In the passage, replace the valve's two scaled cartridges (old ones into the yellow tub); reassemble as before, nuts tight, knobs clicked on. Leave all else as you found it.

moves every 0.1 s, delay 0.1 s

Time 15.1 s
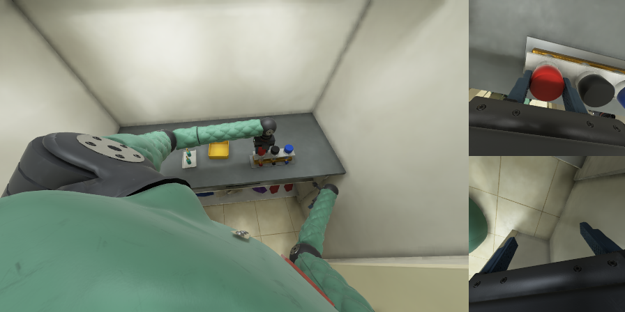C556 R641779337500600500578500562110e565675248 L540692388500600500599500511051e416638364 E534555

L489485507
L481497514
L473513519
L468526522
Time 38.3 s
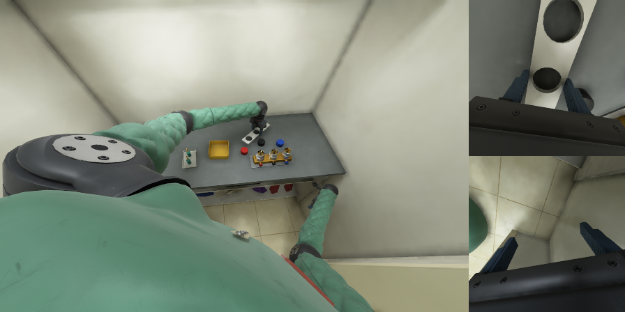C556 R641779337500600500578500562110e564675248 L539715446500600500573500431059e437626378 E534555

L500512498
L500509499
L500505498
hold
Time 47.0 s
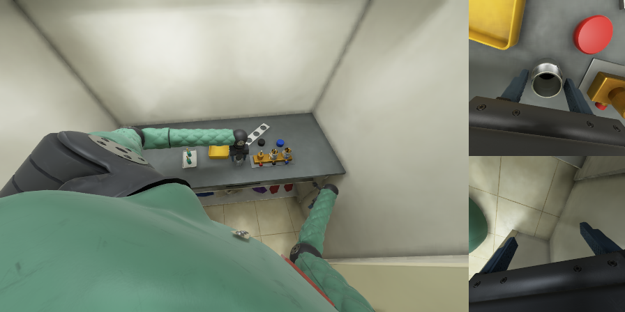C556 R642779338500600500578500562110e566675249 L506711385500600500599500512066e386628356 E534555

hold
L500493499
L500478499
L504464499
L515459500
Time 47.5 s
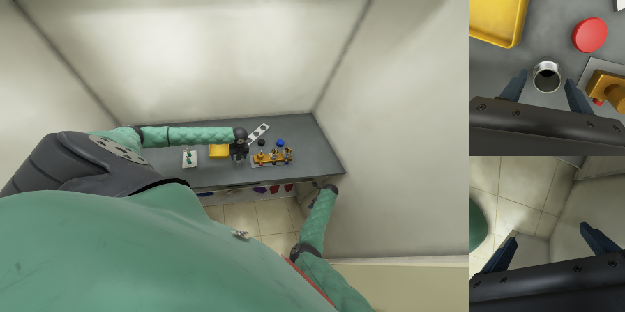C556 R642779338500600500578500562110e566675249 L506706385500600500599500512066e385627357 E534555

L528462501
L540469503
L547476504
L551482504e552515515
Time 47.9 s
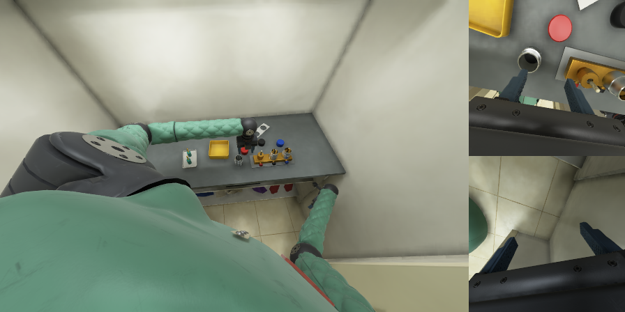C556 R642779338500600500578500562110e566675249 L519692387500600500599500512066e393628362 E534555

L553486504e554513515
L552489504
L552492503
L552495503
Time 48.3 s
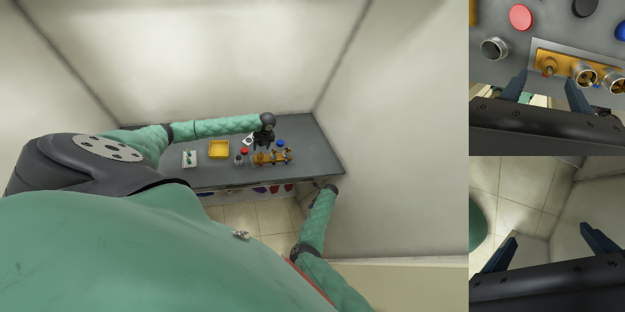C556 R641779338500600500578500562110e565675248 L541687389500600500599500512066e414633367 E534555

L549499503
L539504503
L526507501
L511503500
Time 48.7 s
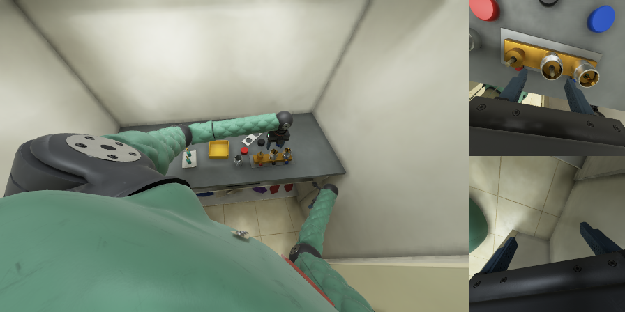C556 R641779338500600500578500562110e564675248 L559688391500600500599500512066e433638369 E534555

hold
L499498499
hold
hold
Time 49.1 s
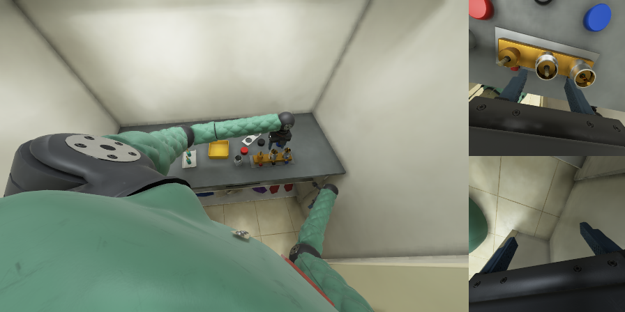C556 R641779338500600500578500562110e564675248 L561688391500600500599500512066e436638369 E534555

L501516499
L500531499
L499535498e506508494
L500526499
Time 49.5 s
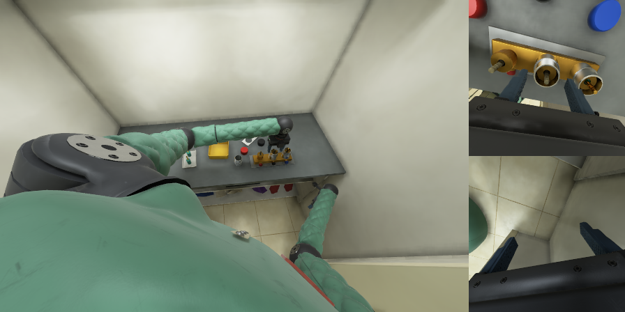C556 R641779338500600500578500562110e564675248 L560699391500600500599500512066e436641366 E534555

L500514499
L500504498
hold
hold
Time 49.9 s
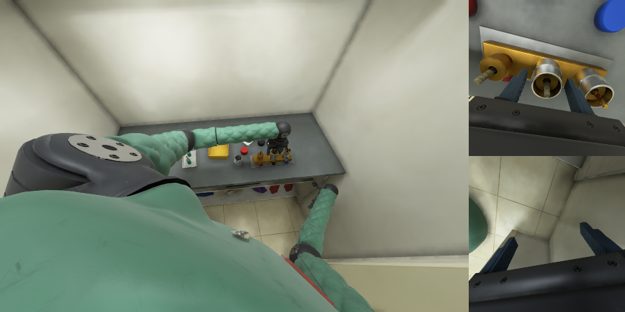C556 R641779338500600500578500562110e564675248 L561703391500600500599500512066e437642365 E534555

L500498499500500500460
L500498499500500500460
L500499499500500500460
L500499498500500500460
L500498498500500500460
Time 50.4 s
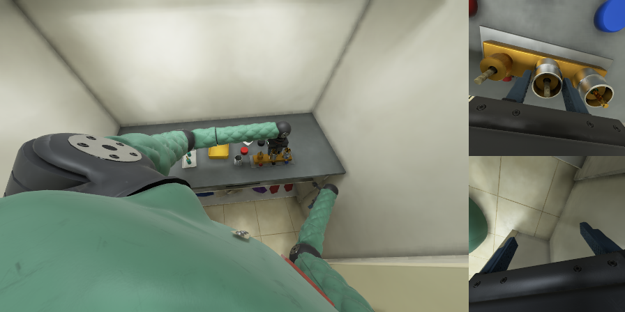C556 R641779338500600500578500562110e564675248 L560703391500600500599500512046e437642366 E534555

L500498499500500500490
L501496499500500500490
L501485499500500500490
L500470498
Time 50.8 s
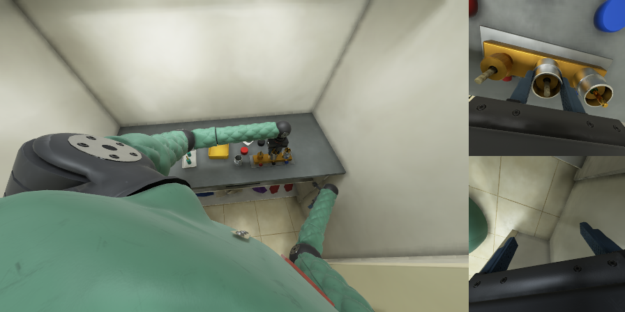C556 R641779338500600500578500562110e564675248 L561701391500600500599500512046e437641366 E534555

L500456499
L500449499500501501500
L500452501500505501500e506483515
L500460504500509500500e505482515
